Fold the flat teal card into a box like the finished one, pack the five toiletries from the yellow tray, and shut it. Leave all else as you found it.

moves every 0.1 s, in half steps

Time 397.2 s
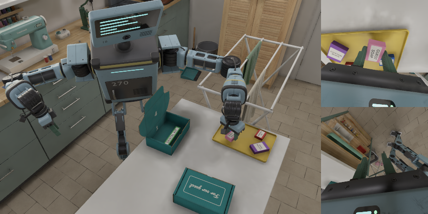C541 R365713458524597504453508588038e303680513 L577735466516598513435501576039e582678535

L420430504494456502500
L398454505493438504500
L389472505493426504500
L386480504494418505500
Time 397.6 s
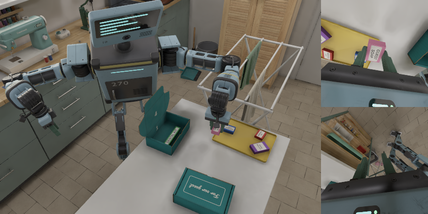C541 R365713458524597504453508588038e303680513 L555725467508599512408503538039e581675532

L385486506497416505500
L385490506498416504500e484496466
L384496504500414506500e481494463
L382498503502412506500
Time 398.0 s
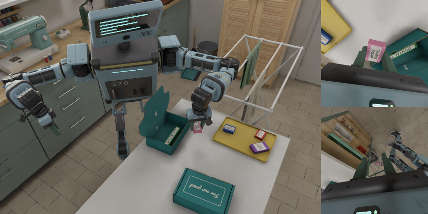C541 R365713458524597504453508588038e303680513 L530724468496599512403499476039e577674525

L382502503505412506500
L378502501507412505500
L375504501508414506500
L385506503508432506500
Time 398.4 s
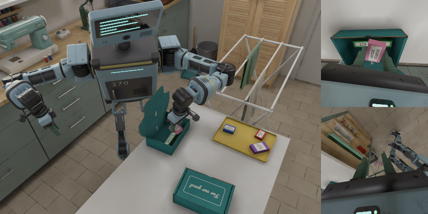C541 R365713458524597504453508588038e303680513 L504724469485598511435499424039e571675514

L396510506507454505500e460500452
L413520508504472502500
L434528507503486500500
L463522506
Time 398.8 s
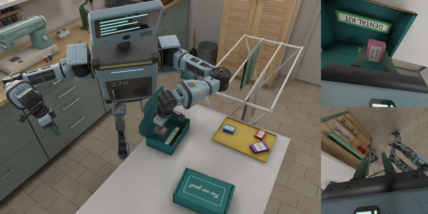C541 R364713458524597504453508588038e303680513 L487729471483598511450501413039e562677505

hold
hold
hold
hold
hold
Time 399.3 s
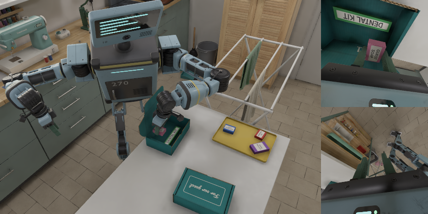C541 R365713458524597504453508588038e303680513 L487729471482598511450500413039e562677505

L499520501
L497542505
L498562504
L500568500
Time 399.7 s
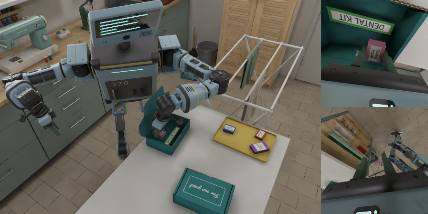C541 R365713458524597504453508588038e303680513 L486737471482598511450501413039e561681505

L500556500
L500536500
L500522500
L500514500
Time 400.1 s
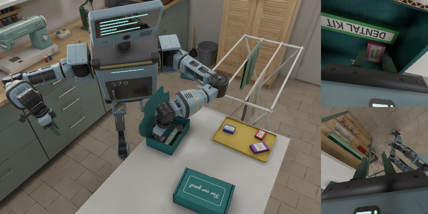C541 R365713458524597504453508588038e303680513 L486746471482598511450501413039e561686505

L500506500
hold
hold
L500506500500500500508
hold
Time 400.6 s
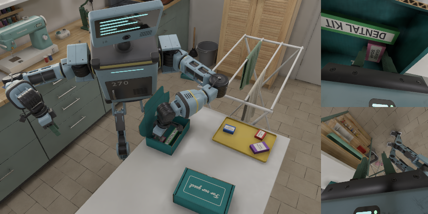C541 R365713458524597504453508588038e303680513 L486746471482598511450500413042e561686505

hold
hold
L500488500
L500468500
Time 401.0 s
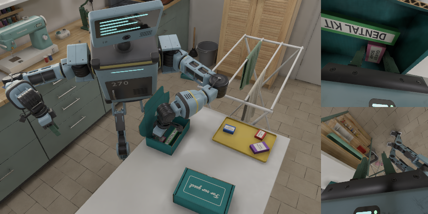C541 R365713458524597504453508588038e303680513 L486746471482598511450500413047e561686505

L501446499
L504426499e507458502
L523420501
L549424502
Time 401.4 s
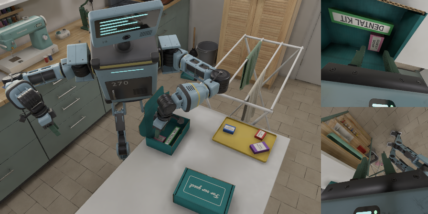C541 R365713458524597504453508588038e303680513 L487734471482598510450500413047e563679506

L579446505500500500506
L601470512
L618488521501500501510
L632496525
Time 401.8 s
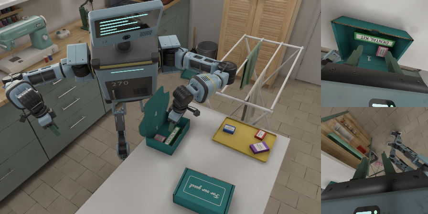C541 R365713458524597504453508588038e303680513 L509724473482598510450500413064e574676520

L637498525e552494601
L634498525
L632500522
L635508522
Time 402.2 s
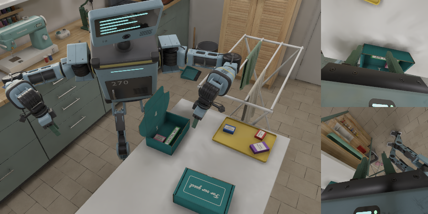C541 R365713458524597504453508588038e303679513 L538724479481598511450500413064e584675540

L635512519
L632518519499500499500
L622522517
L602528516
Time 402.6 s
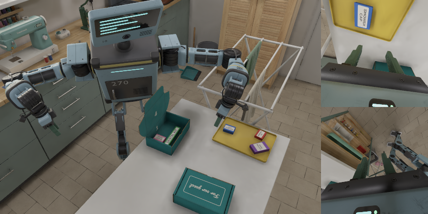C541 R365713458524597504453508588038e303679513 L566727483481598510450500413064e587676553

L580536512
L559546509
L537540505
L517520501
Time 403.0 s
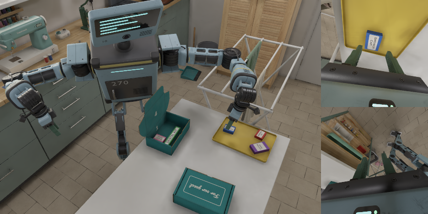C541 R365713458524597504453508588038e303679513 L580735485482598511450500413064e587678556

hold
hold
hold
L499500499
L500502500
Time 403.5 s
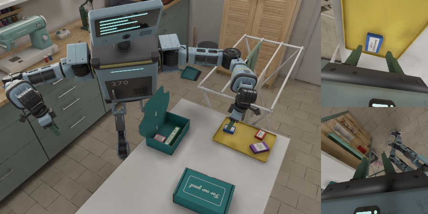C541 R365713458524597504453508588038e303679513 L580736485482598511450500413064e587678556

L501514507500498500500
L503530513
L504540510
L501540504
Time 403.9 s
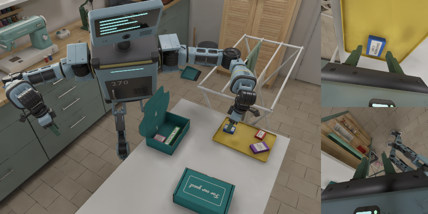C541 R365713458524597504453508588038e303679513 L581741487482598510451500413064e587679557

L500530500
L500518500
hold
L500502500
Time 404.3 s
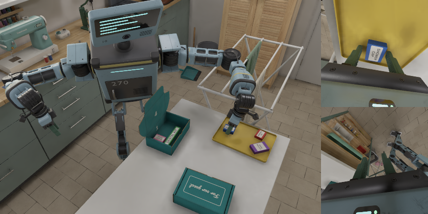C541 R365713458524597504453508588038e303679513 L581746487482598510451500413064e587680557

L500500500500498500479
hold
L500500500500500500500
hold
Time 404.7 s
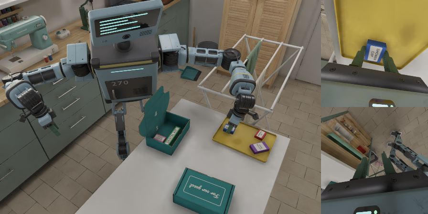C541 R365713458524597504453508588038e303679513 L581746487482598510451500413044e587680557

hold
hold
L500482500
L497460500
L484434500
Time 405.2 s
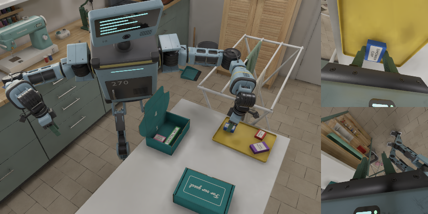C541 R365713458524597504453508588038e303679513 L581742487482598510451500413044e587679557

L464422502
L437430505
L413450505
L396466506e501488489
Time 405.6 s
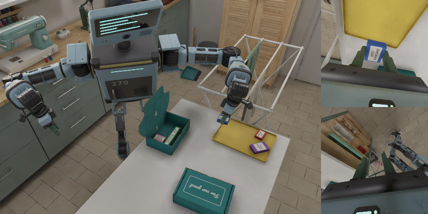C541 R365713458524597504453508588038e303679513 L568728488482598510451500413044e587677558

L383476507
L381482507
L378490507501502501500
L376496505
